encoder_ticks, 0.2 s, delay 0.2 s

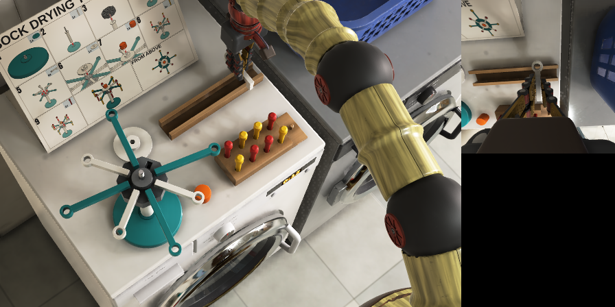R joints 29 59 21 49 0 51 -14, 708 -377 96, 0 0 -100, -26 -97 0, 11. Torso joints 410. Base. Camera 253 343 1496, 22 -35 -91, -78 -62 5
2380,2714,2292,2602,2049,2627,1887,11,410,0,0,2048

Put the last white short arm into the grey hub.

2322,2562,2328,2721,2046,2630,2098,0,410,0,0,2048
